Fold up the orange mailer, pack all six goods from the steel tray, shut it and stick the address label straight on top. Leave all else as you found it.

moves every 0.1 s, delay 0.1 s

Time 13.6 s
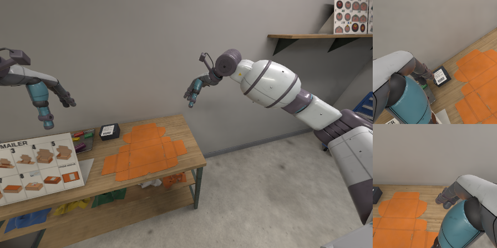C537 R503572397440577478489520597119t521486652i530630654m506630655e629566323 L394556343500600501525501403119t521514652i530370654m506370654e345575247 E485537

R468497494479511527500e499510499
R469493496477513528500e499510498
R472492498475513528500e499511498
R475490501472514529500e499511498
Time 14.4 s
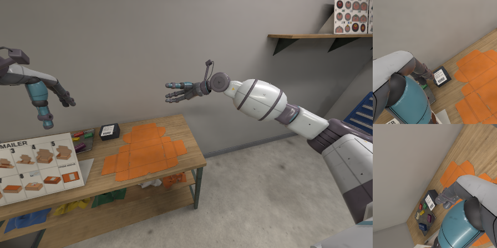C537 R480561399402485487481579559119t521486652i530630654m506630654e627575322 L394556343500600501525501403119t521514652i530370654m506370654e345575247 E485537

R498496521462515530500e499512497
R502499524460514531500e498512497
R504498526458513532500e496512498
R504495527456512534500e492512501
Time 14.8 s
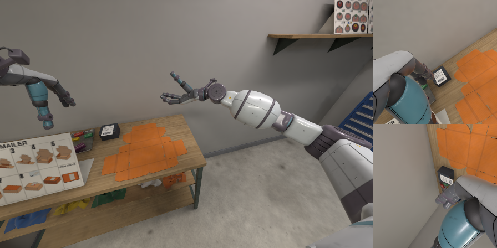C537 R481558412421446528448584515119t521486652i530630654m506630654e626580321 L394556343500600501525501403119t521514652i530370654m506370654e345575247 E485537

R504496529455511535500e490511503
R505501530454510536500
R506508529454510536500
R508517528455510535500
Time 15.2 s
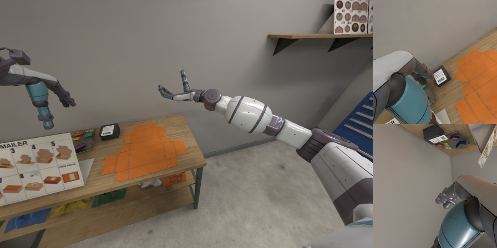C537 R486558427459450577411541480119t521486652i530630654m506630654e622585323 L394556343500600501525501403119t521514652i530370654m506370654e345575247 E485537

R509523526456509534500
R508530522457509534500e489512502
R506536518458510533500
R504540514460510531500e489511502
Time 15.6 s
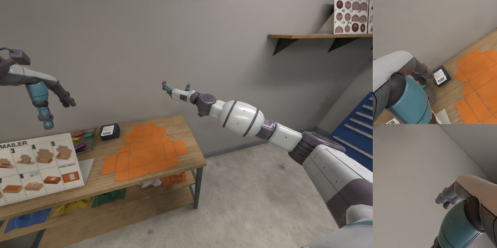C537 R490573438487497599403478487119t521486652i530630654m506630654e616590324 L394556343500600501525501403119t521514652i530370654m506370654e345575247 E485537

R503542510462511529500e490509502
R502542505463511527500e490508502
R500543500465511525500e491509501
R499541496468512524500e491508501
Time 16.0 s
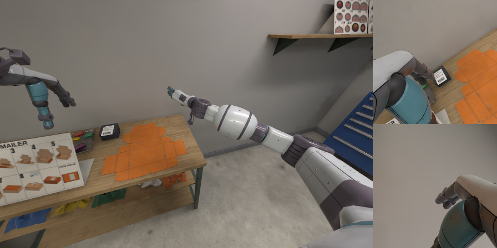C537 R492596440493552585426440530119t521486652i530630654m506630654e612594325 L394556343500600501525501403119t521514652i530370654m506370654e345575247 E485537

R498540493470512522500e491507501
R498536492472511519500e492506501
R497535490474511516500e493506502
R496532489477511514500e493506502
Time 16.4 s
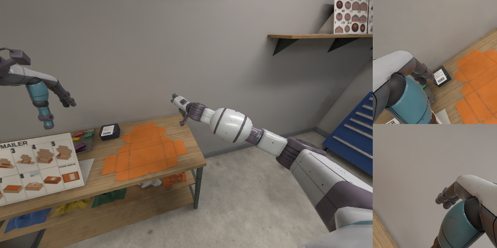C537 R491612436487577562449441562119t521486652i530630654m506630654e609597325 L394556343500600501525501403119t521514652i530370654m506370654e345575247 E485537

R496527489480510512500e494505501
R497522489482509511500e495503500
R498520489484508509500e495503500
R498517490487507507500e496503501
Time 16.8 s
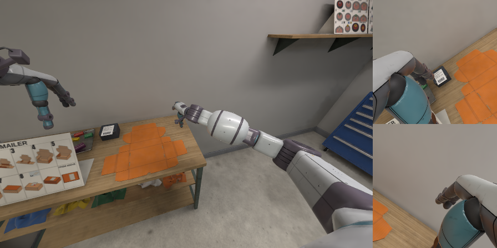C537 R489623430480589542468454583119t521486652i530630654m506630654e606599325 L394556343500600501525501403119t521514652i530370654m506370654e345575247 E485537

R497513492490505505500e496502501
R498510494492504503500e497502501
R499504497495503502500e498500501
R500503498
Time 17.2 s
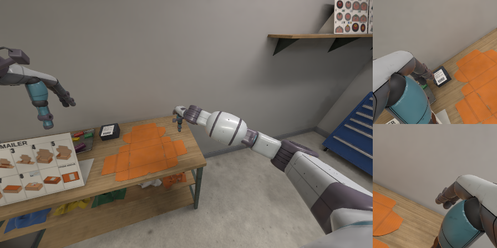C537 R488628427476592532477463590119t521486652i530630654m506630654e605600325 L394556343500600501525501403119t521514652i530370654m506370654e345575247 E485537

hold
R500500500
hold
hold
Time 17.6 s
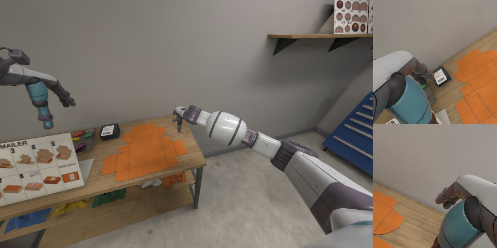C537 R488628427477592532477463590119t521486652i530630654m506630654e605600325 L394556343500600501525501403119t521514652i530370654m506370654e345575247 E485537

R497518510t500503501i500497501m500496500 L496518511502500501500t500497501i500503501m500503500e494496487
R493537520t500506501i500493501m500493500 L492535522504500502500t500494501i500507501m500507500e494501481
R492548523t500509501i500490501m500490500 L490544527504499502500t500491501i500510501m500510500e498513485
R492541523t500510500i500490500m500490500 L490542528505499502500t500490500i500510500m500511500
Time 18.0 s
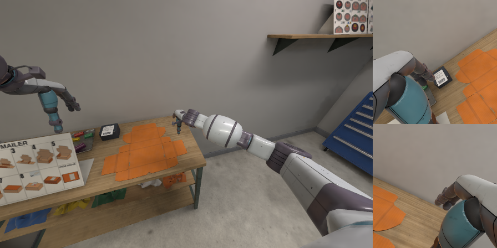C537 R486640433477592531477463590109t522493653i530622655m506623654e599604326 L391568350498600504526505403109t522507653i530378655m506377654e343577242 E485537

R495529514t500510500i500491500m500490500 L491543527506500502500t500490500i500509500m500510500
R498512505t500511500i500491500m500490500 L492543526506500503500t500489500i500509500m500510500e507527494
R500500501t500511500i500490500m500489500 L493542525506500503500t500489500i500510500m500511500e509528497
Rt500511500i500490500m500489500 L493543525506499503500t500489500i500510500m500511500
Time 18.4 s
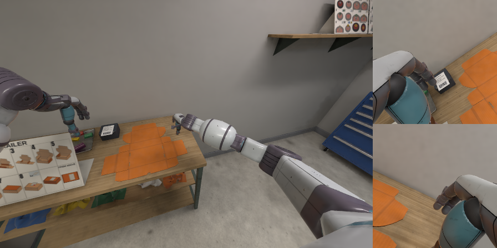C537 R484647437477592532477463590082t522507653i530609655m506610654e595607326 L387586362494599511526512404082t522493653i530391655m506391654e346587240 E485537

Rt500511500i500490500m500489500 L491543527505499503500t500489500i500510500m500511500
Rt500511500i500489500m500489500 L491543528505500502500t500490500i500510500m500511500
Rt500501500i500499500m500499500 L491543527506500502500t500499500i500501500m500501500
Rt500509499i500494499m500497499 L491543526506499503500t500491499i500506499m500503499
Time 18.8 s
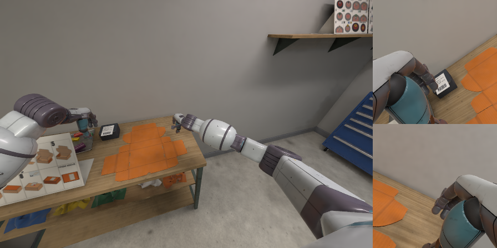C537 R484647437477592532477463590059t522518653i530598655m506598655e595607325 L383604374491598518526519405060t522482653i530402655m506403655e350596239 E485537

Rt500499500i500497500m500497500 L491543526506499503500t499500500i500503500m500503500
Rt500503500i500496500 L492543526506500503500t500497500i500504500
Rt500505500i500496500 L492543527506500503500t500495500i500504500e512518503
Rt501516498i500490498m500496499 L491544527505499503500t501484498i500510498m500504499e513518505
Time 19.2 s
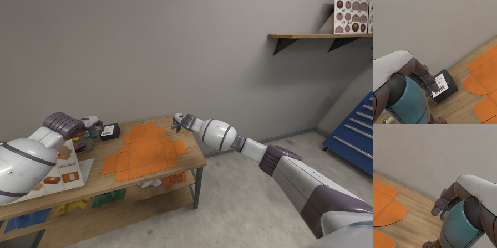C537 R484647437477592532477463590052t522522653i530594655m506595654e595607326 L379623386487596525526527407052t521478653i530406655m506405654e355604241 E485537

Rt500499500i501500500m500499500 L491543527505499503500t500501500i501500500m500501500e515519507
Rt499495500i500504500 L492544526506500503500t500505500i500496500m500499500
Rt499492501i500506501 L492543527506500503500
Rm500501500 L492540525505499502500i500498500m500499500
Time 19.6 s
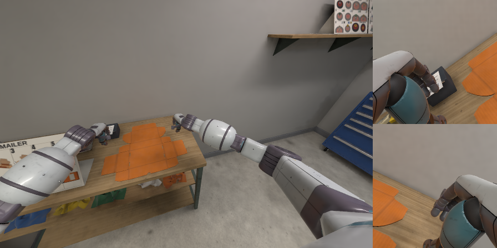C537 R484647437477592532477463590050t521522653i530594654m506594654e595607326 L375641398484594531525534409051t521477653i530406654m506406654e362612245 E485537

L495525515504499501500
L498509505
hold
hold
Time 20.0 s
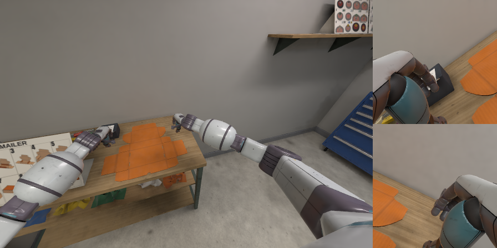C537 R484647437477592532477463590052t521521653i530594655m506594654e595607326 L374647402483593534526537411052t521478653i530406654m506405654e366615247 E485537

hold
hold
R500501501 L500500501
L500500501
